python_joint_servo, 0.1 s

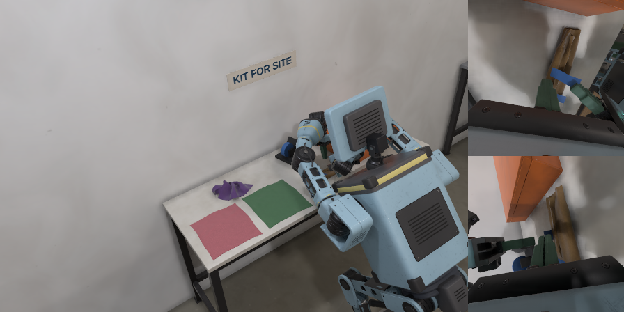R joints 159 1 -103 120 -101 113 35, 459 -43 68, 72 -44 -54, -61 -1 -79, 1. L joints 145 -7 -93 50 -59 108 -31, 534 -49 69, -32 3 -95, -95 2 32, 0. Torso joints 218. Base. Camera -668 1016 1213, 75 -34 -56, -49 -86 -13
right.servo_j([2.773, 0.012, -1.791, 2.101, -1.760, 1.964, 0.604])
right.gripper.move(0.001)
left.servo_j([2.523, -0.114, -1.629, 0.881, -1.025, 1.882, -0.538])
left.gripper.move(0.000)
torso.move(0.218)
base.move(0.000, 0.000, 0.000)

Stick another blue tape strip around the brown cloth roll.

right.servo_j([2.758, 0.000, -1.800, 2.113, -1.763, 1.966, 0.633])
right.gripper.move(0.000)
left.servo_j([2.522, -0.109, -1.626, 0.903, -1.022, 1.874, -0.521])
